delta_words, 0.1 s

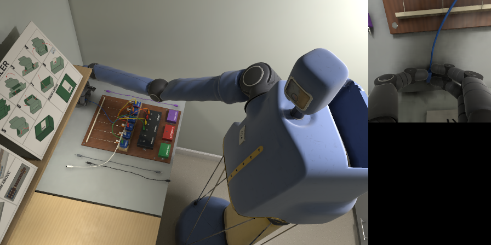R -444 1555 1142, 0 100 0, -30 0 -95, 3, tips 0 -14 159, 15 12 160, -15 11 160. Base. Camera 1557, 10 83 55, 99 -12 0

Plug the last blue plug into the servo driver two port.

R up 5 away 1 close 3t500504498i500496498m500496498 B500500500
